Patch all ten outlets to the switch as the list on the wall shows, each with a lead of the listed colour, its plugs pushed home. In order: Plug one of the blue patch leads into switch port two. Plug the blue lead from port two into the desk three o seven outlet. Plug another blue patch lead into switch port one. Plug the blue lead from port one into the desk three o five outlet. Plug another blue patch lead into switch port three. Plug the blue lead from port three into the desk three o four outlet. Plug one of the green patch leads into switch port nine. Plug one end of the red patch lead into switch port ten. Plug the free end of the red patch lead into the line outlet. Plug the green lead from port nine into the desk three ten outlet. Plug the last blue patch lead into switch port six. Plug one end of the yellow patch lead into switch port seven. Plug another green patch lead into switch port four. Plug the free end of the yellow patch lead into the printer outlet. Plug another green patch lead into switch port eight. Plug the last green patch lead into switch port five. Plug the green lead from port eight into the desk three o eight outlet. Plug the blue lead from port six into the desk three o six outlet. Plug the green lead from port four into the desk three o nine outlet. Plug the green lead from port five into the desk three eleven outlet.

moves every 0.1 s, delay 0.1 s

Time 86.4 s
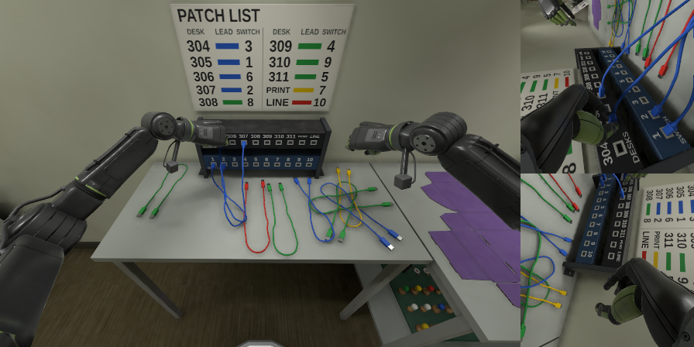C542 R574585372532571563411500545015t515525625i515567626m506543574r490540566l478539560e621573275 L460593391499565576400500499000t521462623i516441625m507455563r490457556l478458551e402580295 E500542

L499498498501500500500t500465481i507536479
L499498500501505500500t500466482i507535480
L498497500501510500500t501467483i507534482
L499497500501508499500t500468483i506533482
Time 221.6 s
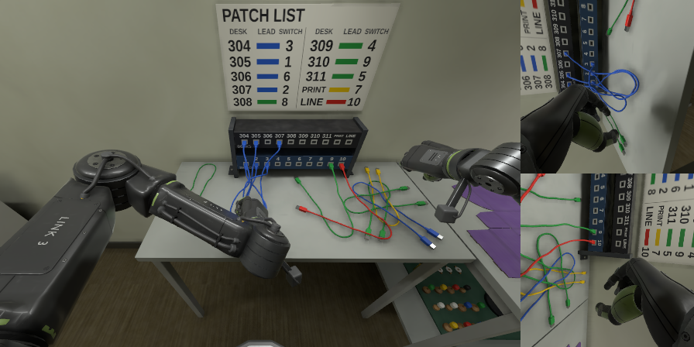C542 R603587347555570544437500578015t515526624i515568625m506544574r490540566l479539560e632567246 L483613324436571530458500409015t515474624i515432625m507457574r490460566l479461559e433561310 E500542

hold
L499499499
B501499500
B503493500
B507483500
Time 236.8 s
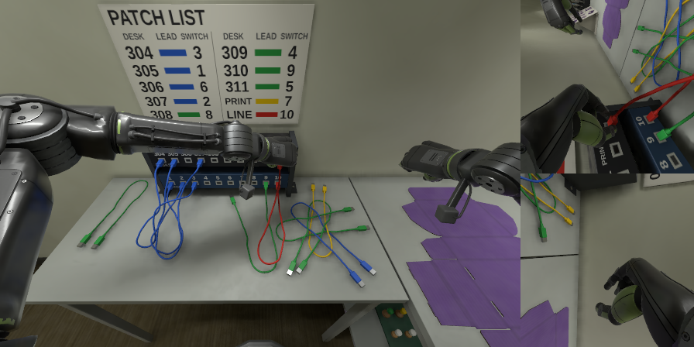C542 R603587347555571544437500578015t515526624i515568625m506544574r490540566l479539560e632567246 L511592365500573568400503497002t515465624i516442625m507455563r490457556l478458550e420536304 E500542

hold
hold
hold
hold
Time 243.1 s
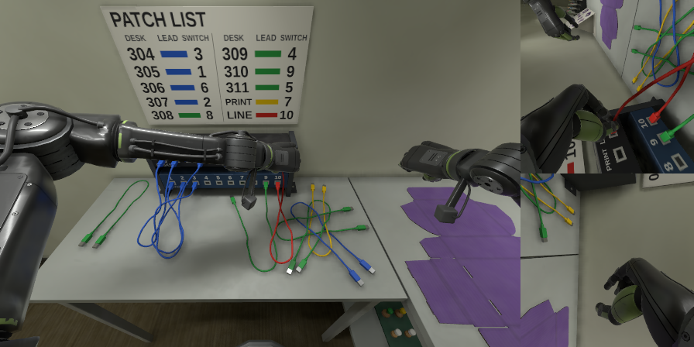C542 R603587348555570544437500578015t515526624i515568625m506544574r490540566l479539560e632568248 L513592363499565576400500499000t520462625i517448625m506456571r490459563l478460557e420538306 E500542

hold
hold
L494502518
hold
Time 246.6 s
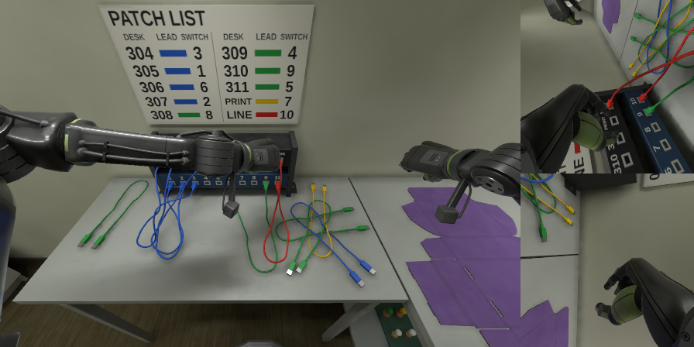C542 R603587347555570544437500578015t515526624i515568625m506544574r490540566l479539560e632567246 L491593356483567572403500476015t515475625i515432625m506457574r490459566l479461560e405540298 E500542

L471540501499492500500e486530497
L471541502499491499500e487529496
L471540504499491499500
L476538508499493500500
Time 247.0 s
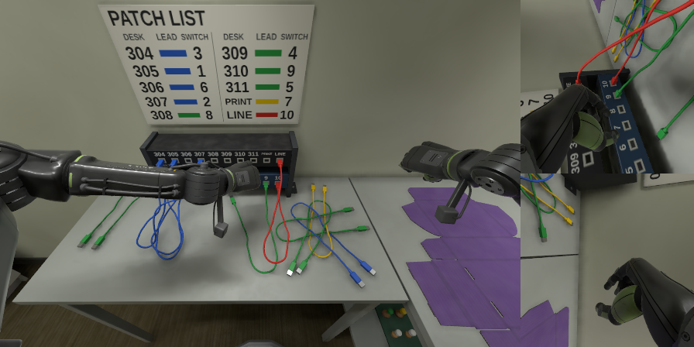C542 R603587347555571544437500578015t515526624i515568625m506544574r490540566l479539560e632567246 L479610357475569568406500465015t515475625i515432625m506457574r490459566l479461560e399553296 E500542

L482535512499495500500
L489532513
L494528511500499499500
L497516505500499499500
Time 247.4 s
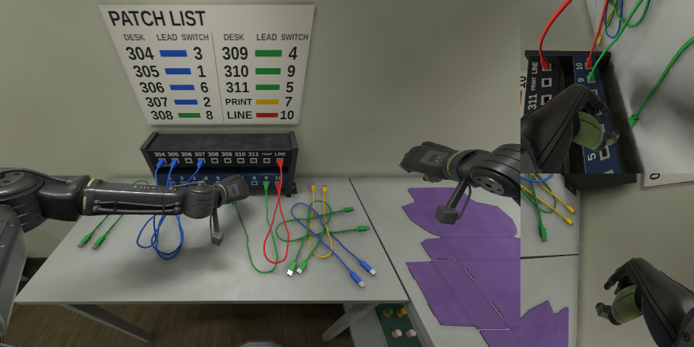C542 R603587347555571544437500578015t515526624i515568625m506544574r490540566l479539560e632567246 L472626362470570565409500459015t515475625i515432625m506457574r490459566l479461560e399563296 E500542

Le503500502
hold
hold
hold
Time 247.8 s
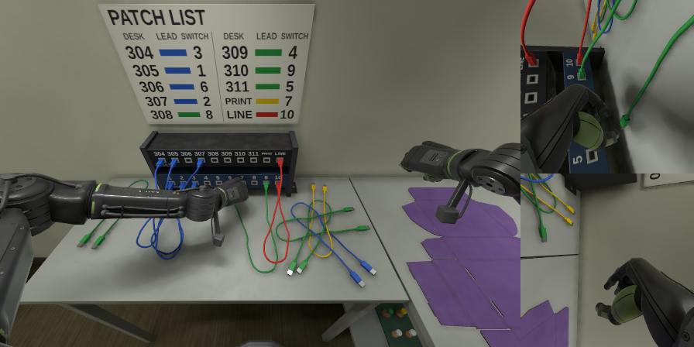C542 R603587347555571544437500578015t515526624i515568625m506544574r490540566l479539560e632567246 L472628363470570565409500458015t515475625i515432625m506457574r490459566l479461560e400563296 E500542

L499499500
L499502500
L499506501
L499509501500499500500
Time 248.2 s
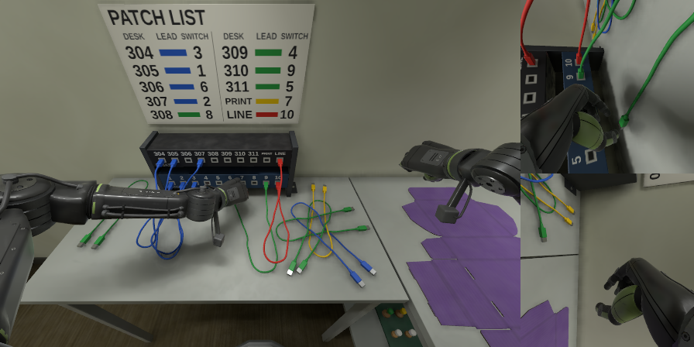C542 R603587347555571544437500578015t515526624i515568625m506544574r490540566l479539560e632567246 L472630363470570565409500458015t515475625i515432625m506457574r490459566l479461560e400564296 E500542

L499510501
L498510502499499500500
L498511502499499500500
L499509501500499500500
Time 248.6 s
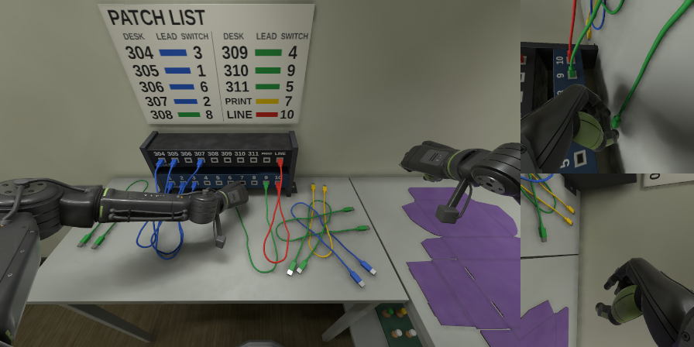C542 R603587347555571544437500578015t515526624i515568625m506544574r490540566l479539560e632567246 L471635364469571564410499457015t515475625i515432625m506457574r490459566l479461560e401567297 E500542

hold
hold
Lt501494500i500504500
hold
Li500505500
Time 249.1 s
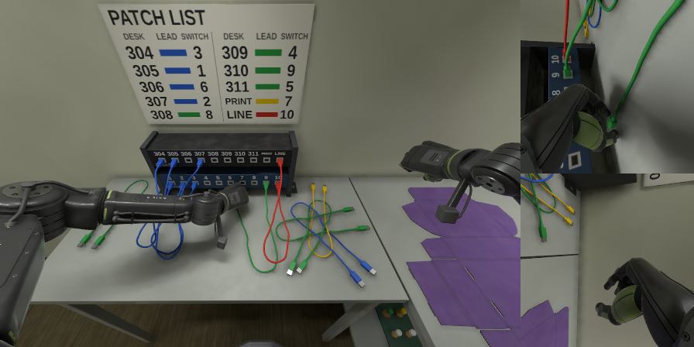C542 R603587347555571544437500578015t515526624i515568625m506544574r490540566l479539560e632567246 L471636365468570564410500456013t514473625i515433626m506457574r490459566l479461560e402568297 E500542

Lt501495500i501505500
Lt501495500i501506500
Lt501495500i501506500
Lt500494500i500507500
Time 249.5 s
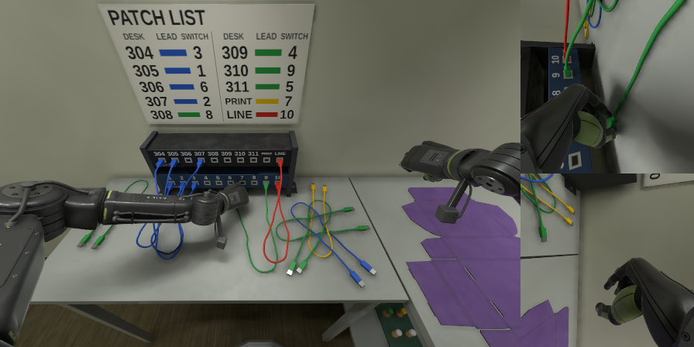C542 R603587347555571544437500578015t515526624i515568625m506544574r490540566l479539560e632567246 L471635365469570564410500456004t515466625i515438626m506457574r490459566l479461560e401568297 E500542

Lt500494500i501507500
Lt501495498i501507498
Lt501488495i502513494m500500497r500500498l500500498
Lt503482492i504520491r500500497l501500497
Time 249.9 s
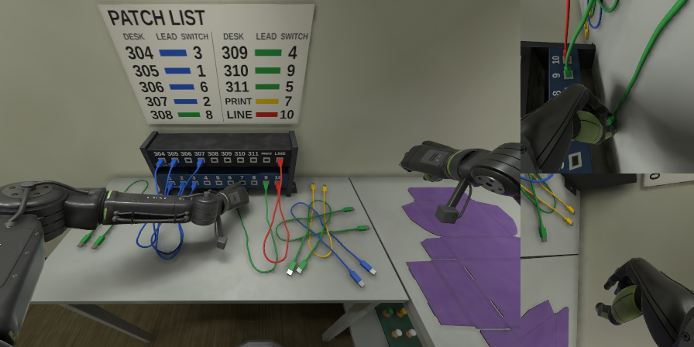C542 R603587347555571544437500578015t515526624i515568625m506544574r490540566l479539560e632567246 L471635365469570564410500456002t515465625i515440626m506456574r490459565l479461559e401568297 E500542

Lt502481493m500500497
Lm500500497r500500497l501499497
Lm500500497r500500497
Lm500500497l500500498
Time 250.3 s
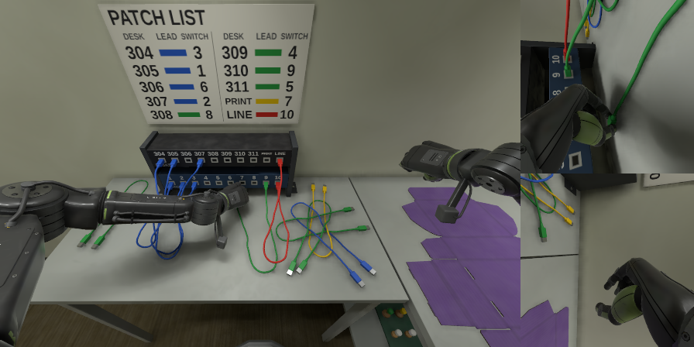C542 R603587347555571544437500578015t515526624i515568625m506544574r490540566l479539560e632567246 L471635365469570564410500456000t515464624i517441626m506456570r490460562l479460556e401568297 E500542

Lm500500497r500500497l500500498
hold
L499499496m500500497r500499497l500499498
L498487484
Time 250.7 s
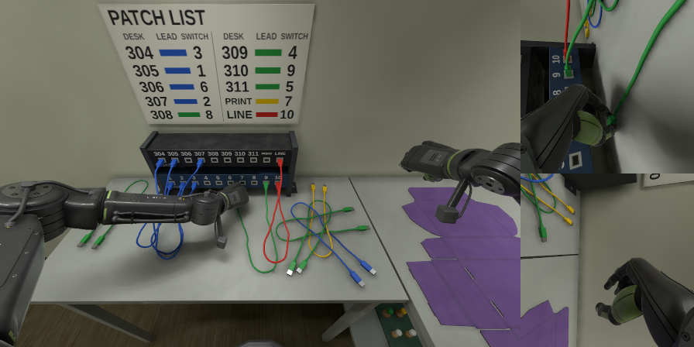C542 R603587347555571544437500578015t515526624i515568625m506544574r490540566l479539560e632567246 L471635364469570564410500456000t515464624i517441626m506456567r490459559l479460553e401568297 E500542

L498473473t503482493m500500497l500499498
L499461475t503484494i502518493r499499498e487477494
L499456482500501500500t503482493i502519492m500499498e491470496
L500454488499503500500l500499499
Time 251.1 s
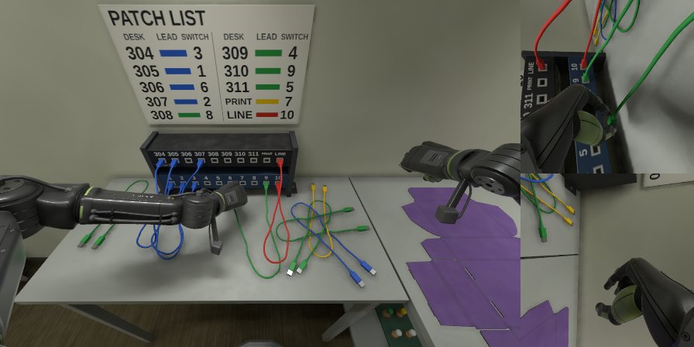C542 R603587347556570544437500578015t515526624i515568625m506544574r490540566l479539560e632567246 L472621355469570564410500457001t515464624i518441626m506456564r490458556l478459551e396559294 E500542

L502456490499506500500r500499499
L505457493499510500500t503485495i501517494
L508461496499514500500t502490497i500511496m500500499
L509466499499515500500t502492498i500509497r500499500
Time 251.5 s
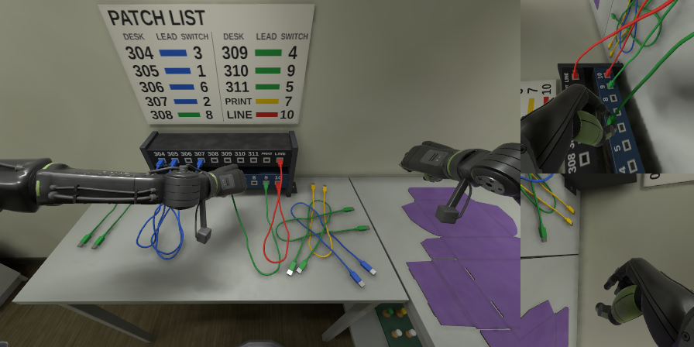C542 R603587347555571544437500578015t515526624i515568625m506544574r490540566l479539560e632567246 L475602352479571567404500471001t516464624i516441626m506455563r490457556l478458551e393546290 E500542

L509471501499516500500i502510497
L508476505498516500500i501509497e505468495
L507481509498514500500t501490497i501510497e510468497
L504492516500509499500t501491497i501509497e512480502
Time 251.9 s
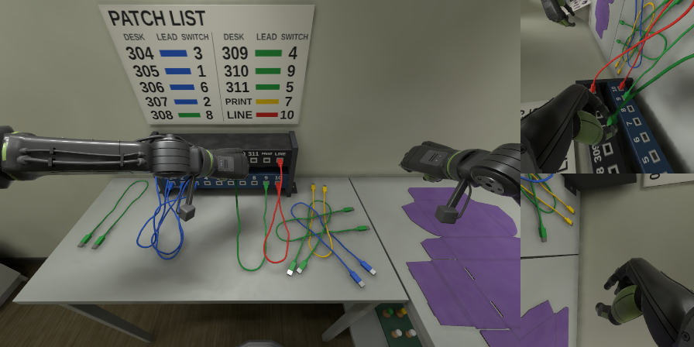C542 R603587347555571544437500578015t515526624i515568625m506544574r490540566l479539560e632567246 L480591355497572569400499496002t516465624i516441626m506455562r490457556l478458551e394532288 E500542

L501504519500504499500m500500501e510494506
L499505512e507501506
Le502500502
hold
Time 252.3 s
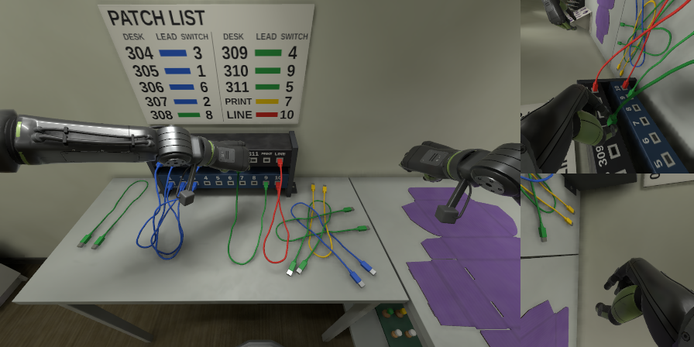C542 R603587347555571544437500578015t515526624i515568625m506544574r490540566l479539560e632567246 L480593360498573569400500498002t516465624i516441626m506455563r490457556l478458551e397531289 E500542

hold
hold
hold
L500500504498500502500t500492498i501508498
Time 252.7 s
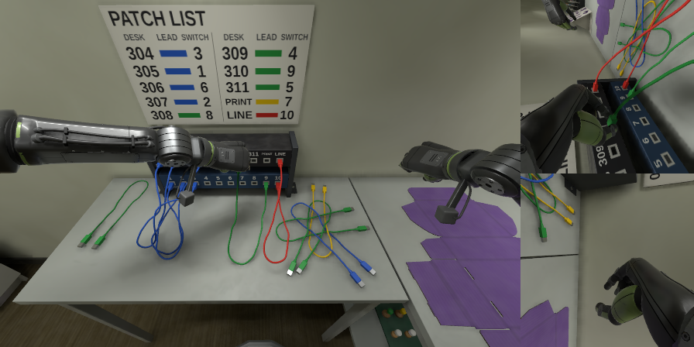C542 R603587347555571544437500578015t515526624i515568625m506544574r490540566l479539560e632567246 L480593360498573569400500498002t516465624i516441626m506455563r490457556l478458551e397531290 E500542

L502499507497500503500t500493498m500500501r500500501l501501501e513493506
L503497507497500503500t500494498i501507498r500501502e508499505
L501498505m500500502l501501502e505503505
L500499504499500501500t500495499i501507498r500501502
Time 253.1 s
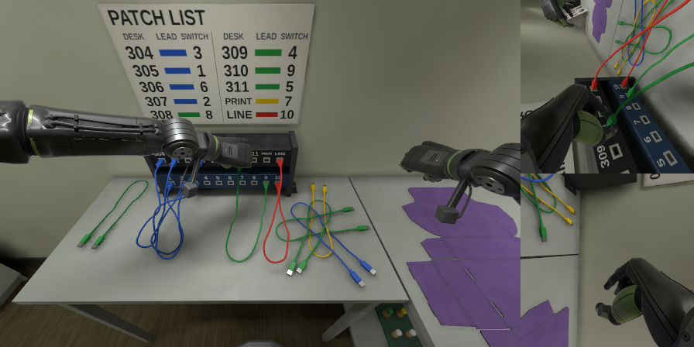C542 R603587347555571544437500578015t515526624i515568625m506544574r490540566l479539560e632567246 L481593363495576565400496498002t516465624i516441626m506455564r490458558l479459552e401529292 E500542

L499499504i501506498m500501502
L499499503m500501502l500500501
L499499503r500500501
L499499503t500493498
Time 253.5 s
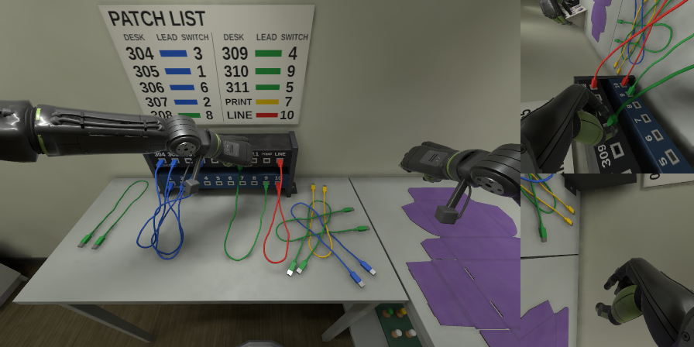C542 R603587347555570544437500578015t515526624i515568625m506544574r490540566l479539560e632567246 L481593365495576565400495498002t516466625i516441625m507456566r490458559l478459553e402530293 E500542

Lt499492497i501507498
Lt499491497i501508498m500499499r500500499l500500499
Lt499490497i501509497m500499498r500499498
Lt499487496i502512496l500499498
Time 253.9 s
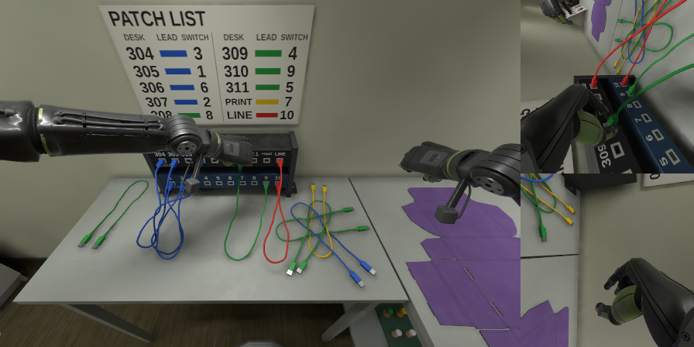C542 R603587347555571544437500578015t515526624i515568625m506544574r490540566l479539560e632567246 L481593365495576565400495498002t517465624i516441625m507455565r490457558l478459552e402530293 E500542

L498498502t500481493i503518493m500500498r500499498
L498497505i503518493
L498497506m500500499
L498498505t499481493
hold
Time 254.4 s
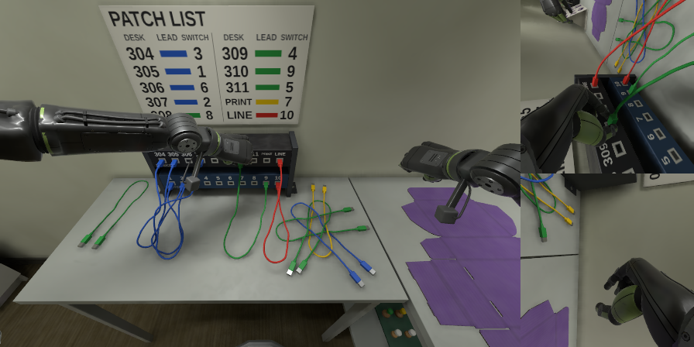C542 R603587347555571544437500578015t515526624i515568625m506544574r490540566l479539560e632567246 L481593366495576565400495498001t517464624i516441625m507455564r490457557l478458551e402531294 E500542

hold
L498499503
hold
Lt498486495i502514495m500500499
L498499501t500495499i501505499m500500499
L499499499t500501500i500499500m500500501
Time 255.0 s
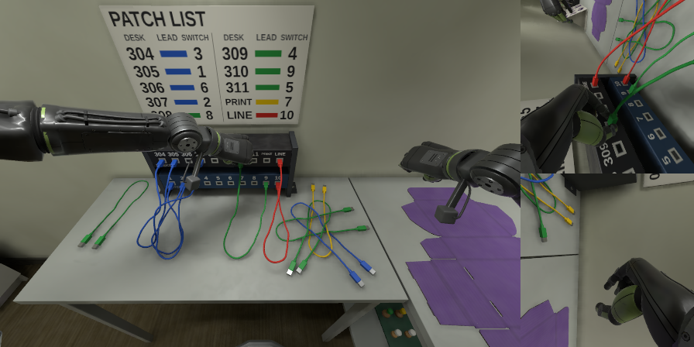C542 R603587347555570544437500578015t515526624i515568625m506544574r490540566l479539560e632567247 L481592366495576565400495498002t517465624i516441626m507455563r490457557l478458551e402531294 E500542

Lt500503500i500497500m500500501
L499500498501500500500
L498501493505500499500
L498502487509500497500
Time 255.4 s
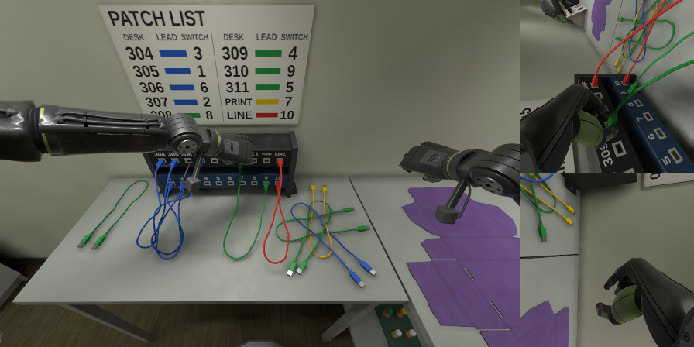C542 R603587347555571544437500578015t515526624i515568625m506544574r490540566l479539560e632567246 L481593365495574567400496498006t517468624i516438626m507455564r490457557l478458551e401530292 E500542

L499502483510501497500m500500501r500501501l500501501
L500502484510501497500
L499500491507500498500t499501500m500500502r500500503l500500503
Lm500500502r500500504l500500503
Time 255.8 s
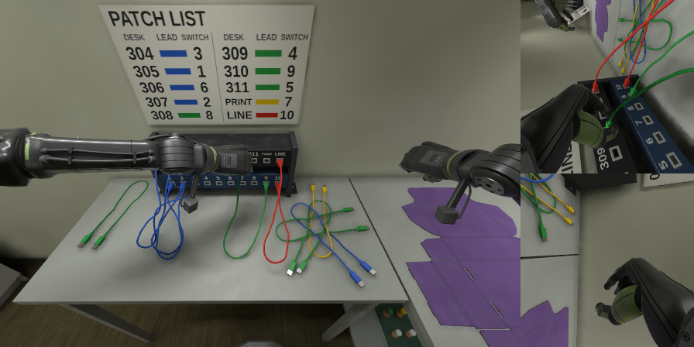C542 R603587347556570544437500578015t515526624i515568625m506544574r490540566l479539560e632567246 L481593360498564577400500498006t517468624i516438626m507455565r490458559l478459553e394540290 E500542

Lt498501500m500502505r500501503l501501503
Lm500501504r500501502l500501502
Lt499496500i500505500m499500508r500502505l501502505
hold
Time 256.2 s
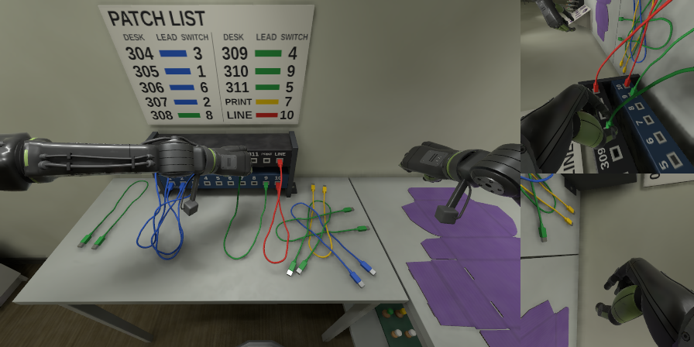C542 R603587347555571544437500578015t515526624i515568625m506544574r490540566l479539560e632567246 L481594360498564577400499498005t515468624i516438626m507457570r490459562l478460556e394540290 E500542

L499499499i501506500
Lt500496500i501506500m500500501
Lt500496500i501503500
Lt500497499i500504498
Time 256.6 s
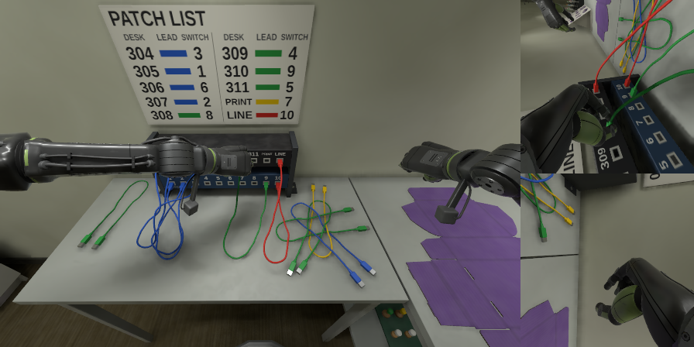C542 R603587347555571544437500578015t515526624i515568625m506544574r490540566l479539560e632567246 L481594360498564577400499498000t515464625i516444626m506456574r490460566l479461560e394540290 E500542

Lt500494498i501507497m500500498r500500498l500499498
Lt500494497i501508497m500500497
Lt500490497i501510497m500500497r500500497l501500497
Li502511497m500500497r500500497l501499497
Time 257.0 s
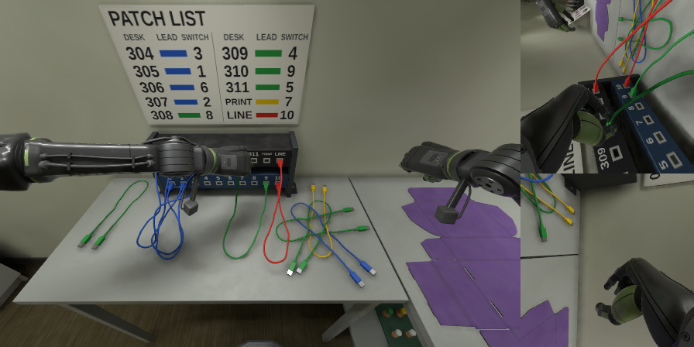C542 R603587347555571544437500578015t515526624i515568625m506544574r490540566l479539560e632567246 L481594360498564577400499498000t515464624i516445625m506456572r490460564l479461558e394540290 E500542

Lt501489497m500500497r500500497
L499499500t501487496i502513495m500500497r500500497l500500498
L499499503t501486496i502514495m500500497r500500497l500500498
L499499505t501485495i502515494m500500497r500499498l500500498e503494501
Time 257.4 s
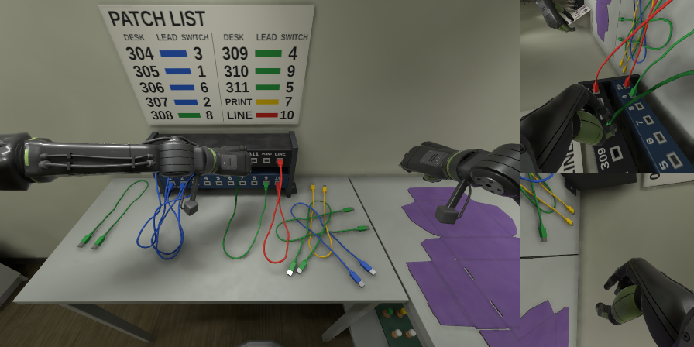C542 R603587347555570544437500578015t515526624i515568625m506544574r490540566l479539560e632567246 L481594361498564577400500498000t516464624i516446626m506456568r491460560l479460554e394540291 E500542

L498498508t501484494i503515493m500500497
L498497510t500482494i503517493l500499499
L497498511t500481493i503518492r499499500
L496498511t499481493i502519492m500500501
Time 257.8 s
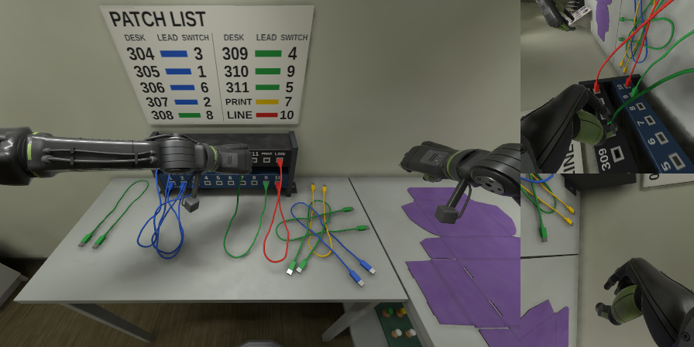C542 R603587347555570544437500578015t515526624i515568625m506544574r490540566l479539560e632568247 L482593362499564576400500498000t519463624i519446626m506456565r490459559l479459553e396538292 E500542

L496499511t499480492i501521490l500500501
L497499511t498479492i499522490
Lt498478491i500523489
Lt499477490i502524488
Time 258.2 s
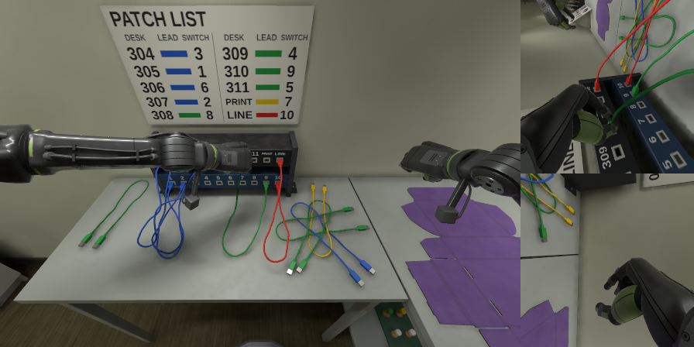C542 R603587347555570544437500578015t515526624i515568625m506544574r490540566l479539560e632567247 L481593363499565576400500498000t518463624i518446626m506456567r490459559l478459554e396537292 E500542

hold
Lt500475489i504526487l501500500
hold
Lt500473488i504528486m500500499l501500499
R498500501500501500500 Li505527486
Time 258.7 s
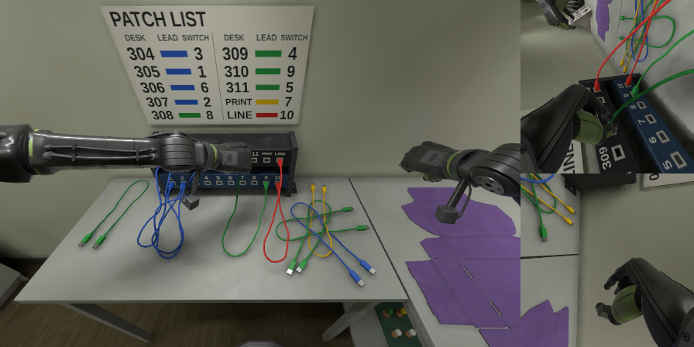C542 R603587347556570544438500578015t515526624i515568625m506544574r490540566l479539560e632568247 L482593363499565576400500498000t518463624i517447626m506456566r490459559l479459553e396537292 E500542

R494502499500508499500 L498499504t499481492i503518491m500500501r500500501l501501501
R489504496500515498500 L499499500t498498498i500500498m500500505r500500502l500500502
R484506493501518498500 L499499500t498510500i499487500r500501507l501501506
R481507488501518498500 Lt498512500i499485500m500500504l500501505
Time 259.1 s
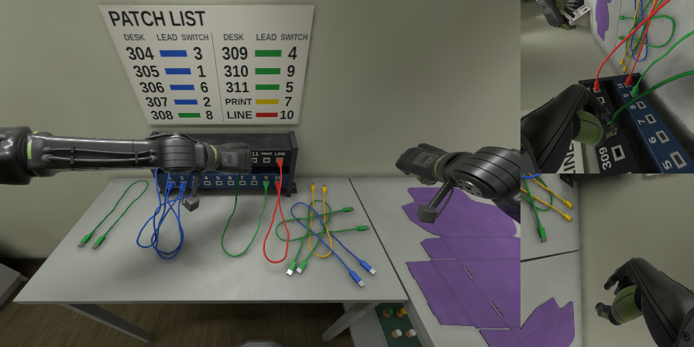C542 R600589344564569534453501588015t515526624i515568625m506544574r490540566l479539560e628576254 L482593362498564577400499498000t517465624i517445624m506456570r490459562l479460556e396538291 E500542

R480507485501518498500 Lt497513501i498484501m500500502
R480507485501519498500 L499496495t498507500i499493500m500500502
R480507485500519498500 L497484482500497500500t499501500i499499500m500500502
R480507486500517498500 L493474472500495500500i500502500m500500502
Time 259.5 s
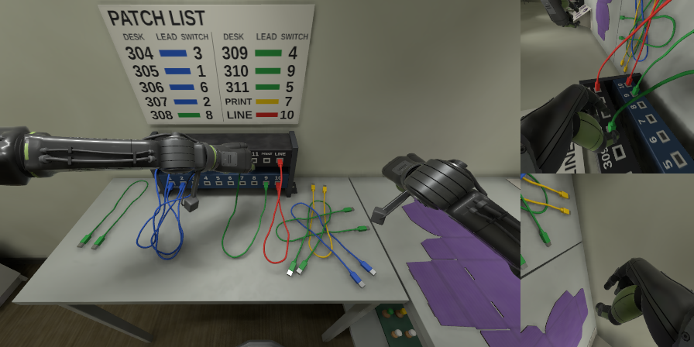C542 R592593337572567515479500598015t515526624i515568625m506544574r490540566l479539560e619588267 L481590359497564577400499496018t515476624i515431625m506456573r490460566l478461559e394537289 E500542

R484505490500512498500e487501523 L490480477499495499500
R490503493500508499500e499483516 L487492489499495499500
R491501497500505499500e505467515 L486498497500496500500
R493502497500505499500e508454514 L486498498500496500500
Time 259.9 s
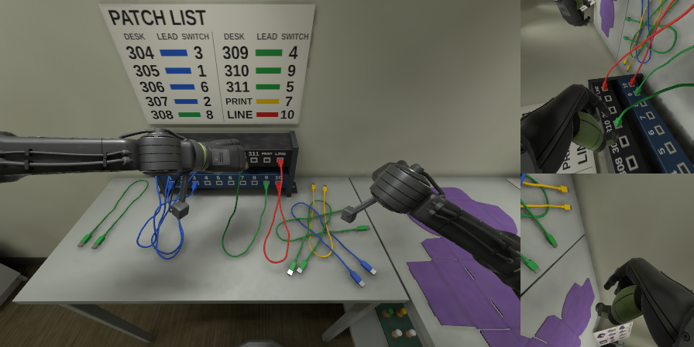C542 R586595334575565505494500600015t515526624i515568625m506544574r490540566l479539560e617582275 L475585353491565576401500488016t515475624i515432625m506456574r490460566l478461559e389536284 E500542

R495502495500506500500e507451512 L485498497499496500500
R496503494499506500500e503452512 L485498496499496500500
R494503494499506500500e497455514 L483498497500495500500
R493503493500508500500 L478499497500494500500
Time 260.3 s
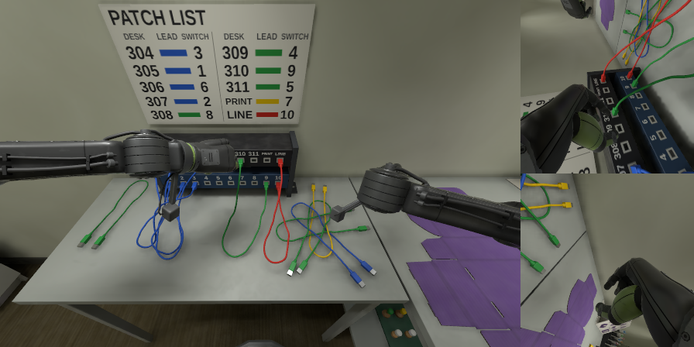C542 R584597331576565497504500600015t515526624i515568625m506544574r490540566l479539560e618561281 L468585352486565575402500481016t515475624i515432625m506456574r490460566l478461559e385536280 E500542

R491503492500509499500e483454520 L475500497499493500500
R491504492499510499500e478451521 L474500498499492500500
R489504491500512499500e472458522 L468499497500491499500
R485507488500515499500e463465526 L458499496499489499500
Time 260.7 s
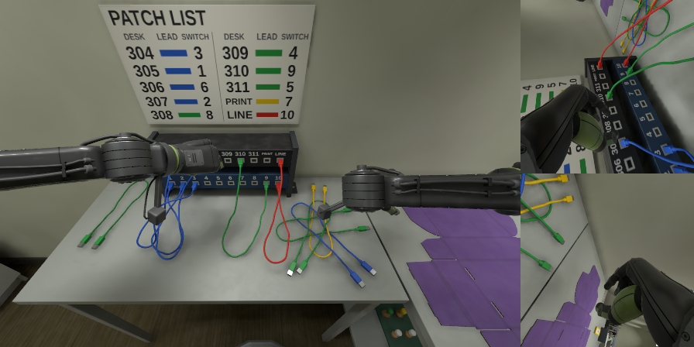C542 R580599328575564486518500598015t515526624i515568625m506544574r490540566l479539560e608542290 L456585350478566572404501470016t515475624i515432625m506456574r490460566l478461559e379538272 E500542

R483507487500518498500e458471527 L452499496499487500500
R482508486499519498500e459480524 L451501496499486500500
R482509486499518498500e462488520 L452500497499486500500
R483509486499518499500e467493516 L453499497499486500500
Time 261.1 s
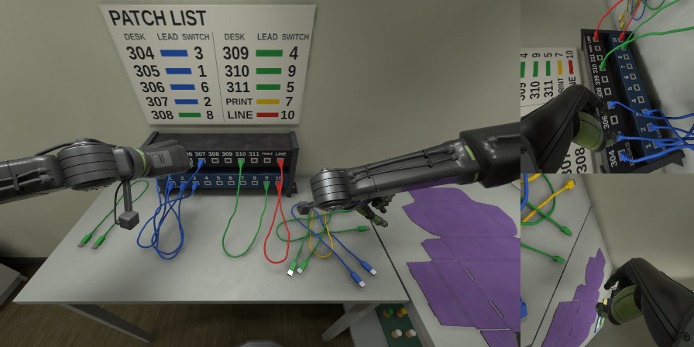C542 R573603321571562465544500590015t515526624i515568625m506544574r490540566l479539560e591533300 L434585348465568565413501452016t515475624i515432625m506456574r490460566l478461559e372543259 E500542

R484510486499518499500e470497514 L452499497499486500500
R484510486499518499500e472502513 L452499497499486500500
R484515486499518499500e472505512 L452499497499486499500
R484521486499518499500e471505511 L452499497499486500500
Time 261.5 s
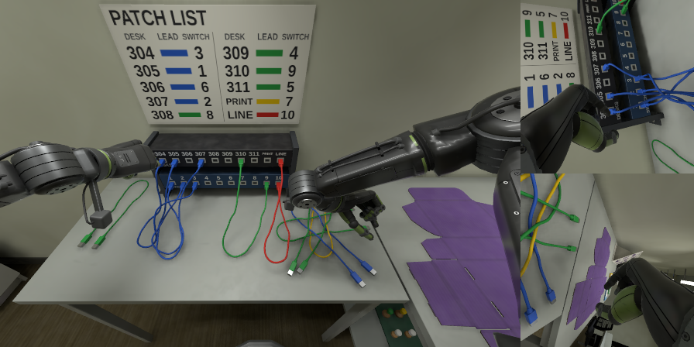C542 R565608315559560446567500574015t515526624i515568625m506544574r490540566l479539560e578533306 L412586346453569555425501434016t515475624i515432625m506456574r490460566l478461559e368548247 E500542

R485530485499518499500e469512512 L455499497499486500500
R487538486499517499500e476524512 L462500497499485500500
R493539486499515500500e488530509 L475500498499489500500
R501535486499512500500 L491499499
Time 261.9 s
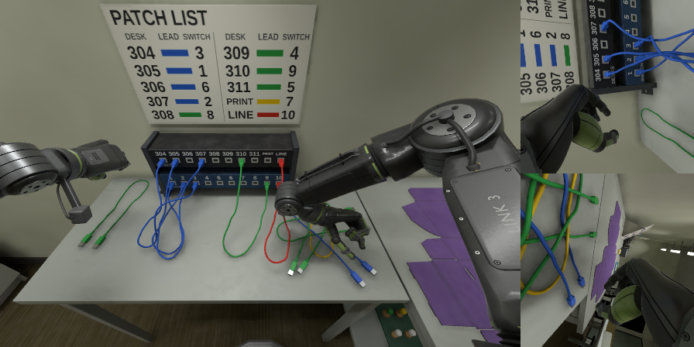C542 R559623308545558431584499554015t515526624i515568625m506544574r490540566l479539560e568542310 L395587344444571543439500421016t515475624i515432625m506456574r490460566l478461559e367552241 E500542

R505523490499508500500 L500497499500499500500
R504509495
hold
hold
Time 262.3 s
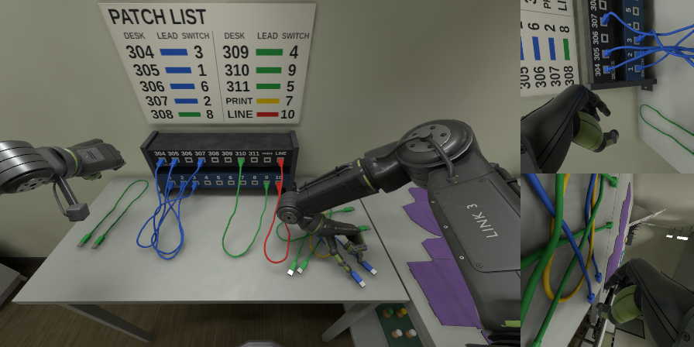C542 R560629305540557428588500548015t515526624i515568625m506544574r490540566l479539560e568547311 L394586344444571542440500420016t515475624i515432625m506456574r490460566l478461559e367552241 E500542

hold
hold
hold
L503498499
R502500499
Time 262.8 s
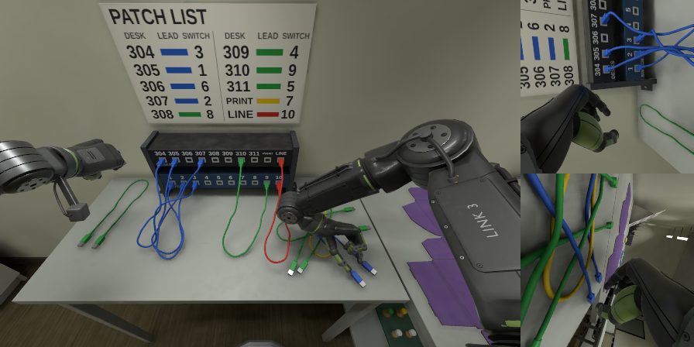C542 R560629305540557428588500548015t515526624i515568625m506544574r490540566l479539560e568547311 L394586344444571542440500420016t515475624i515432625m506456574r490460566l478461559e367551241 E500542

hold
R501499499
hold
R501500498501499501500
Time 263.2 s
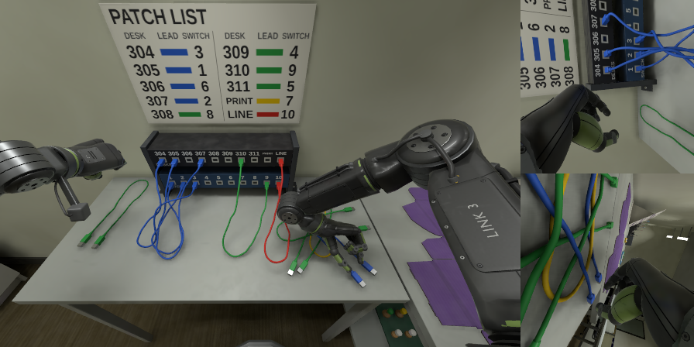C542 R560629305540557428588500548015t515526624i515568625m506544574r490540566l479539560e568547311 L395586344444571542440500420016t515475624i515432625m506456574r490460566l478461559e367551241 E500542

R503504492506497503500
R504507486509496505500
R504511487507497504500
R503512493
